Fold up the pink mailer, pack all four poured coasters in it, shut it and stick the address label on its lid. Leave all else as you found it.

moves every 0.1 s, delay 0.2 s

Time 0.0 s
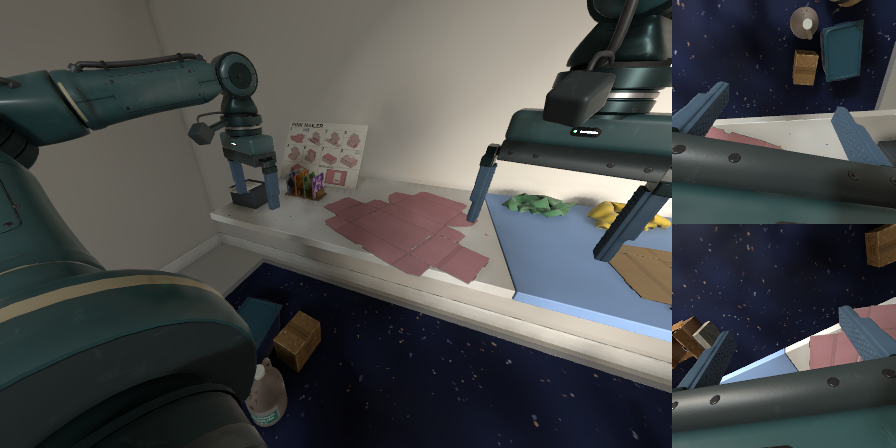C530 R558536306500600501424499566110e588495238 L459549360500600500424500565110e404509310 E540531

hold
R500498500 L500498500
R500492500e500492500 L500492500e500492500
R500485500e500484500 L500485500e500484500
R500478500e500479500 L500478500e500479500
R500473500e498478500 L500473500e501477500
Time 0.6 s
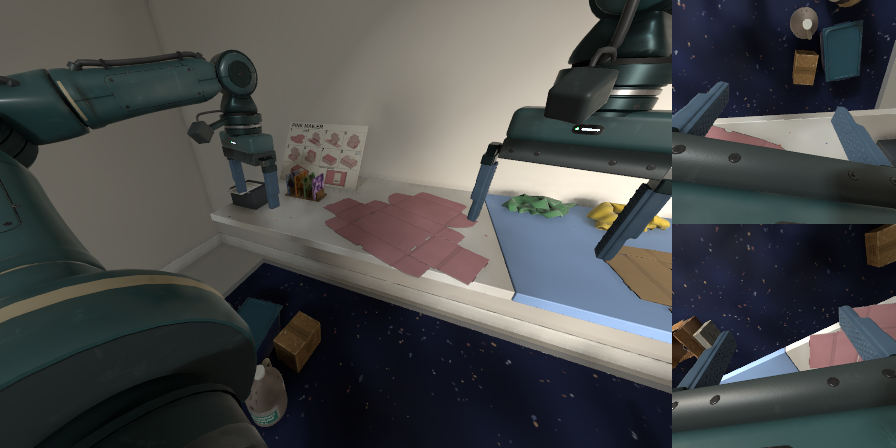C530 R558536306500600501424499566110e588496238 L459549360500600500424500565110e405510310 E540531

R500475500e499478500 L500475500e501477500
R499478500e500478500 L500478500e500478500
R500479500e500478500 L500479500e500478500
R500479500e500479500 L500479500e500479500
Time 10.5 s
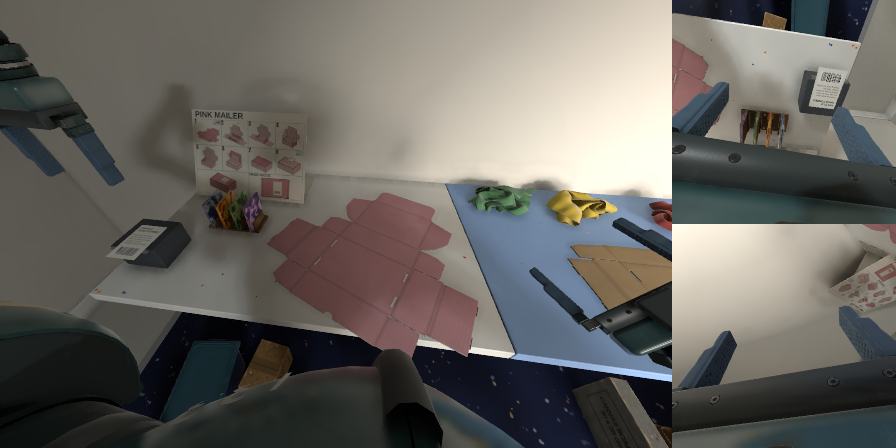C542 R591563307474497596431571483110e619563180 L402545328500600500403500523110e377505258 E513542

R516510512485506512500
R519514514481509516500
R519517515478512520500
R517519516475514522500e518474527
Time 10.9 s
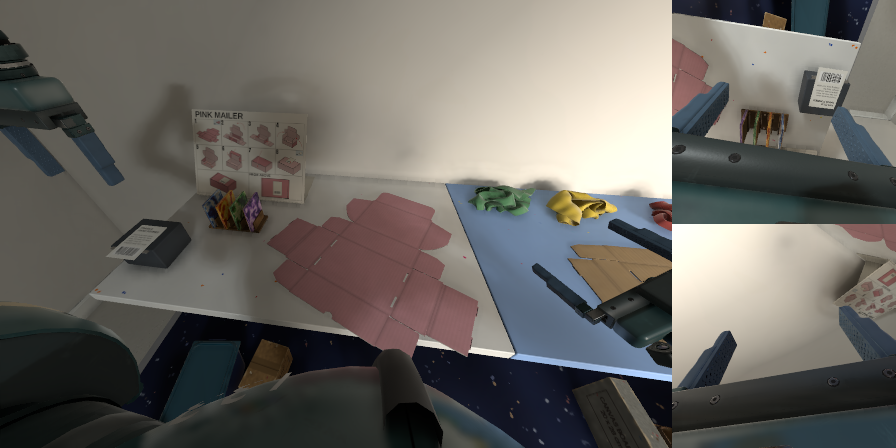C542 R596567311480511597421557477110e623558183 L402545328500600500403500523110e377505258 E513542

R512521515472516524500e519469534
R504523511470518525500e517471539
R496522507468520525500
R486522501467521524500
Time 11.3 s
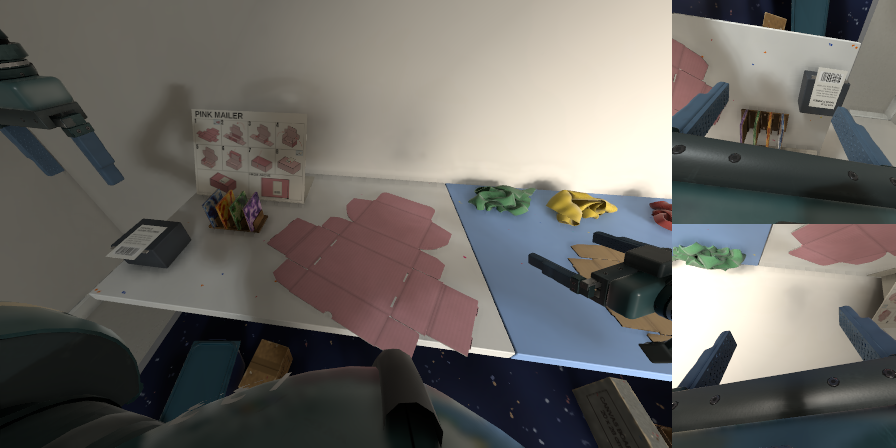C542 R603575317491542590403518483110e630548195 L402545328500600500403500523110e377505258 E513542

R478521496467521522500
R471519489467520519500e504485550
R466515483468518516500e500493548
R463512478469516512500e498497545
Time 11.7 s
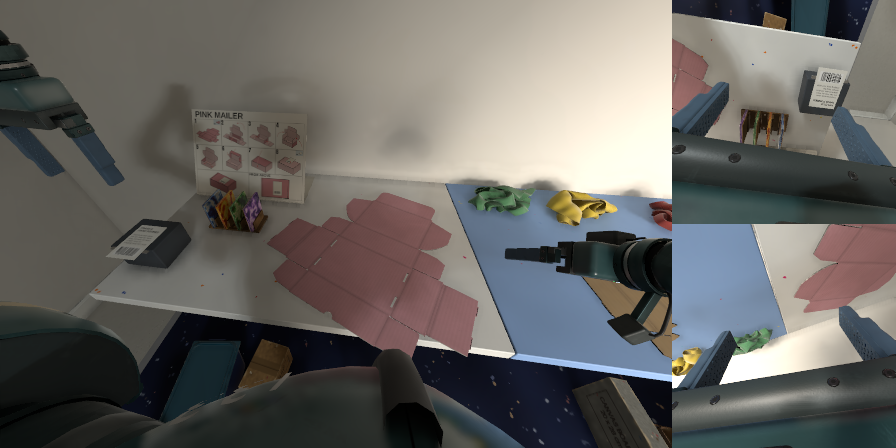C542 R596584317494577564403482514110e635537214 L402545328500600500403500523110e377505258 E513542

R465506477472514508500e496496541
R469502477476511506500e494499535
R475499479480508504500e493500529
R481499482484505502500e495501521
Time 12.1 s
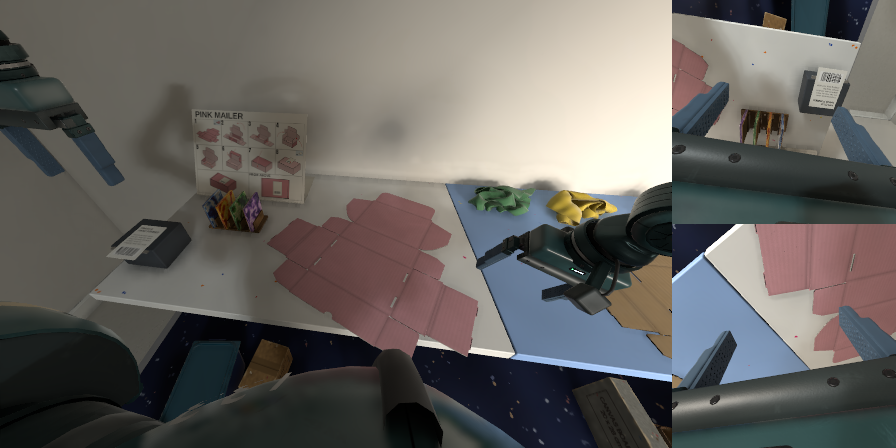C542 R581588308490596527413478545110e634535233 L402545328500600500403500523110e377505258 E513542

R487498488489503501500e496500515
R494499494e498502507
R498500498498501500500e500500502
hold
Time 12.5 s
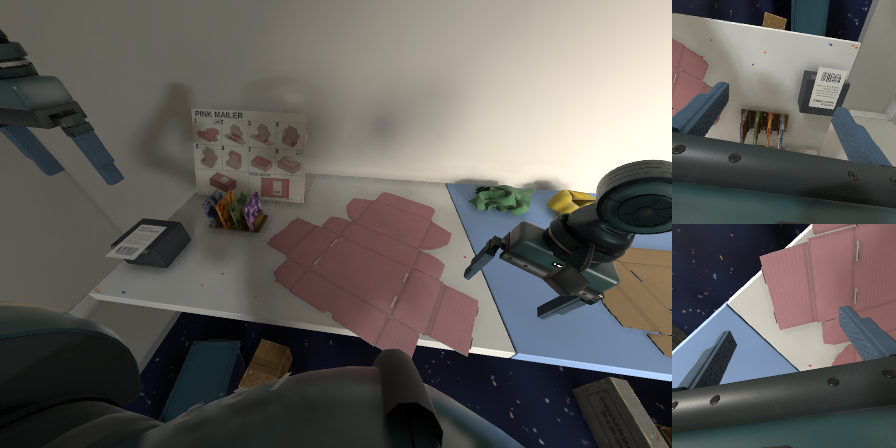C542 R573587302488599508417486554110e632535243 L402545328500600500403500523110e377505258 E513542

hold
hold
L499501500
L497503501500499498500
L494507503500498496500
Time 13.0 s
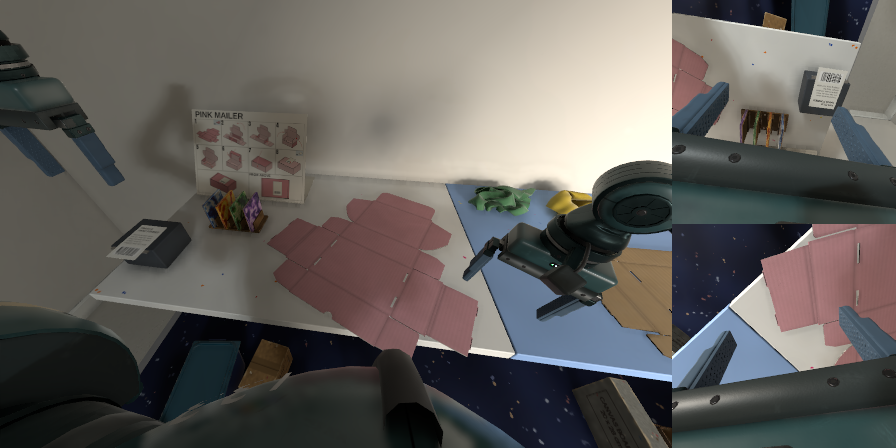C542 R573588302488599507418486555110e631535244 L402545328500600500403500523110e377505258 E513542

L491513504500496494500
L490518506501496491500
L490523508500496489500e489530502
L492528510499496489500e490534507
